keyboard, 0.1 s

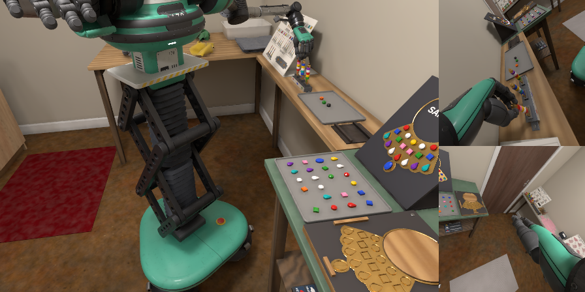R -226 71 418, 0 100 0, 70 0 -72, 30, tips 55 104 74, 27 143 97, 5 153 102, -18 145 97, -40 123 85. L 368 416 1388, 1 100 -1, -37 1 93, 4, tips 15 -35 124, 22 -57 126, 4 -53 125, -12 -49 122, -28 -52 109. Base. Camera 1334, -2 55 84, 100 4 0

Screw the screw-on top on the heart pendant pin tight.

R> x1 L> a1 r1 e1 x2 thumb 0 6 1 index 1 -5 1 middle 0 -2 0
